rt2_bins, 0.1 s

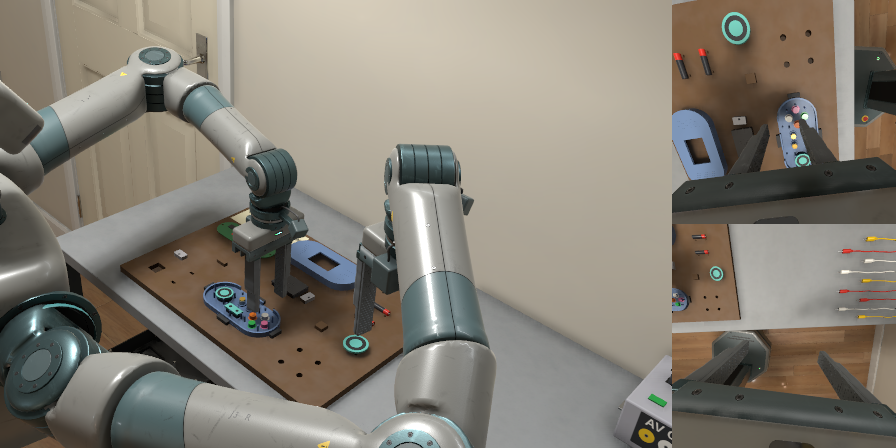R 443 -367 278, 0 0 -100, 0 -100 0, 128. L 517 59 57, -1 0 -100, -98 -18 1, 56. Base. Camera -91 -901 945, 52 66 -54, 81 -58 6

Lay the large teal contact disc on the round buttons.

0 128 128 128 128 128 128 0 138 109 128 128 128 128 144 128 128 128
